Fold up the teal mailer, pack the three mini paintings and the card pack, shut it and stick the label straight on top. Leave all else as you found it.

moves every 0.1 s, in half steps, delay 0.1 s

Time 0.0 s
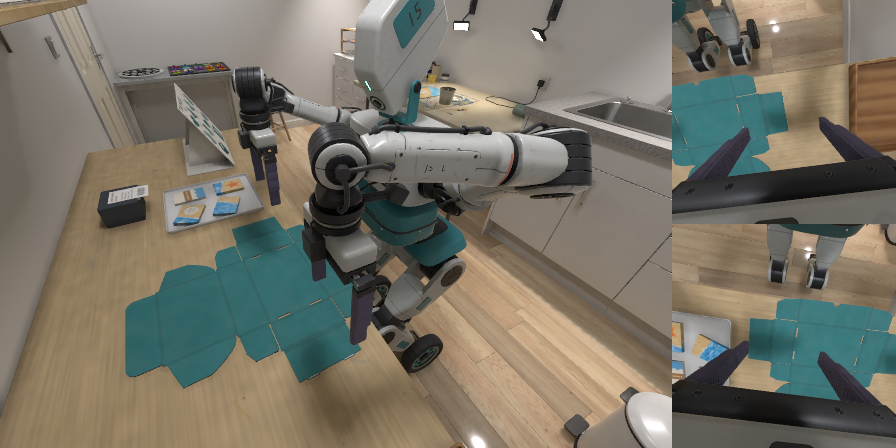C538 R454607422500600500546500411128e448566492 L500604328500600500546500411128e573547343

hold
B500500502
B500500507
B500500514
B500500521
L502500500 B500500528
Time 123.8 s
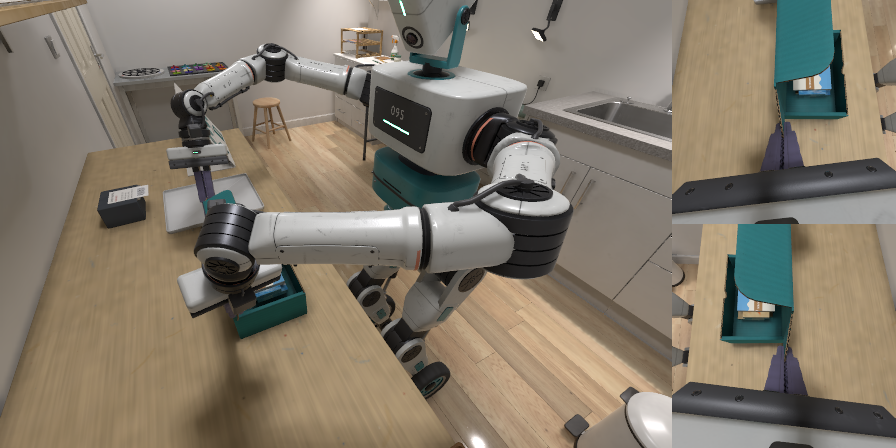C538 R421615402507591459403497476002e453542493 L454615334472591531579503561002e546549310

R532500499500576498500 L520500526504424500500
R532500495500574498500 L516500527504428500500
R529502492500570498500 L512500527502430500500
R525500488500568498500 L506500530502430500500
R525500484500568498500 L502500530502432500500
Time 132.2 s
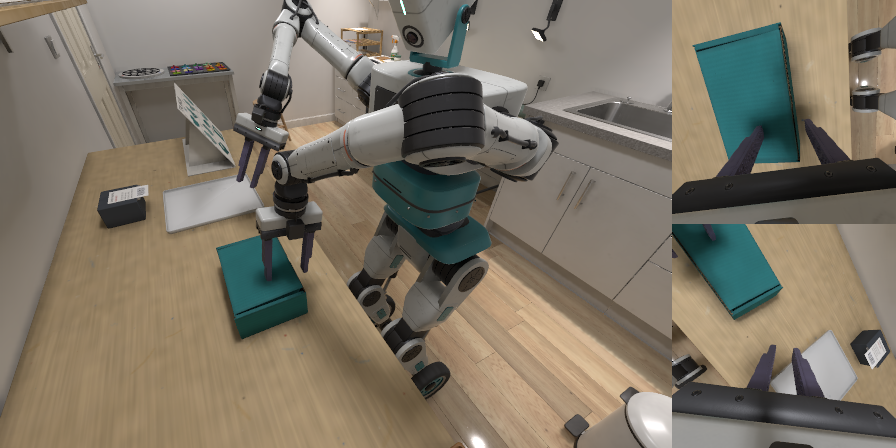C538 R437608433462591481410468528030e470516514 L471632371487599493589515543076e528529331

L500516500
hold
hold
hold
hold
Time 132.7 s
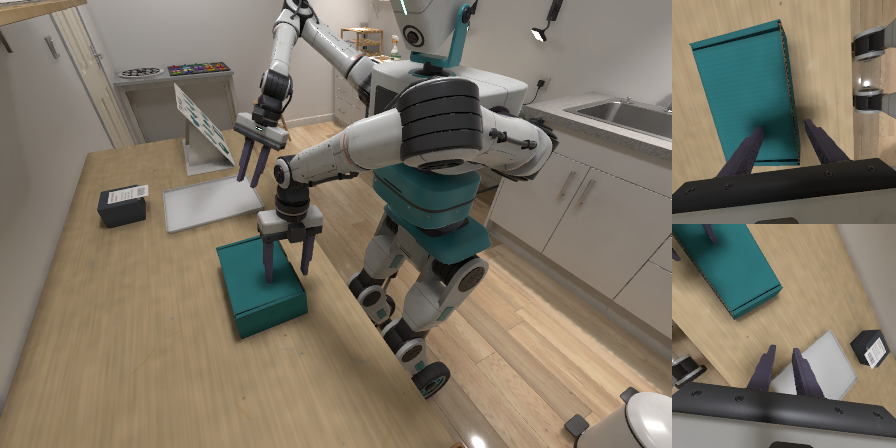C538 R437608433462590481410468528030e470516514 L471634371485599493589516543076e528530332

hold
R496502500
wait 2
R511470507515468511500e502518526 L502458500
R521440514530434522500e504536552 L508404495502504496500
R526426520534424525500e502544554 L521376484492522503500
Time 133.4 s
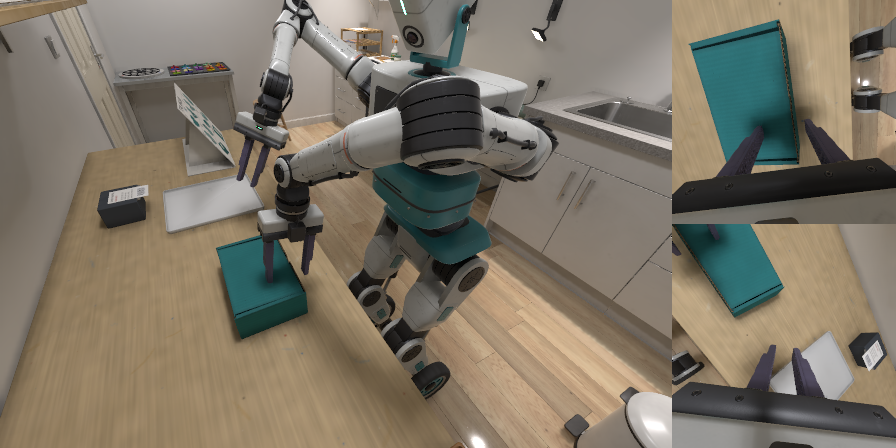C538 R437605434461590481408464517030e470517516 L471631371486599493589515543076e529528331

R526426522534424525500e511526543 L540382471480544506500
R524428520538424525500 L551390460475558508500
R524428520540426525500 L556394453473564510500
R526428518540428525500 L560394451471566510500e614464465
R524428518540428525500 L560394451467566509500e620476466
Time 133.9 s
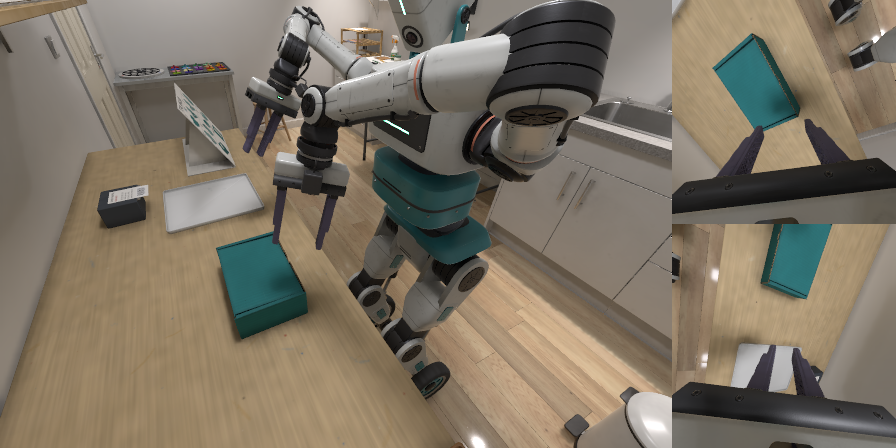C538 R444585439453586480435451442030e475522528 L482600363475596485597526501076e551513324

R524430520542428527500e518498519 L562394451460566505500e612488473
R524430520544428527500e513500515 L562394449456562501500e603496480
R524430520546430526500e515494511 L560394449452560500500e597508484
R524430518546432526500e506498506 L558396453452558498500e584530475
R519440515540442523500e502500502 L553410460460550499500e562542473
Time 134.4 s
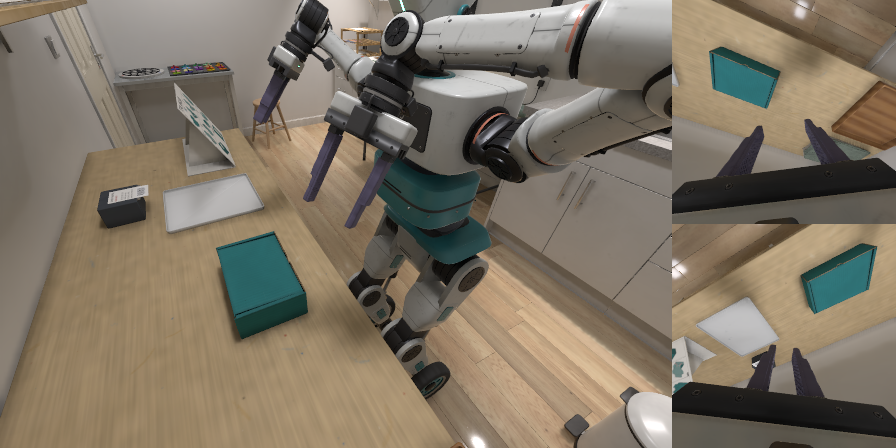C538 R451565445446581479501475403030e480521533 L498570350457586472576518437076e582511316

R513456511529458518500 L539432467470538498500e540540477
R507476507517478509500 L521462480482520499500e517522489
R502494504506492502500
hold
hold
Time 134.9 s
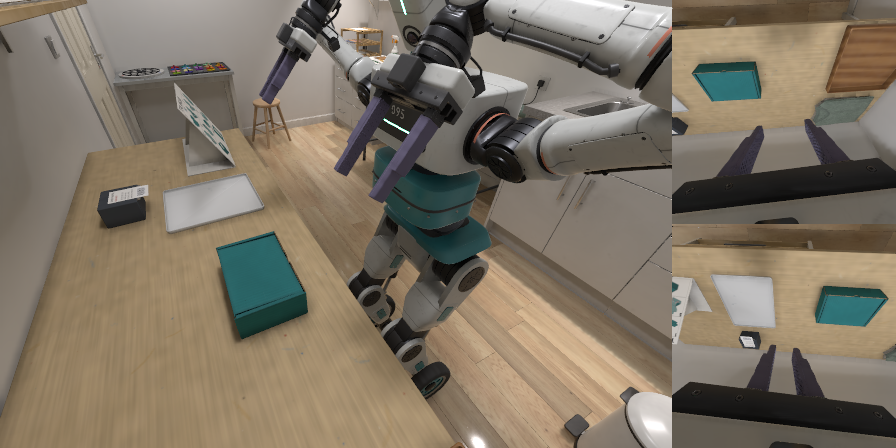C538 R454555448443579478536500407030e481521534 L507555343448579467554501416076e592520311

R500500498
B500500496
B500500488
B500500480
R500500502 B500500472
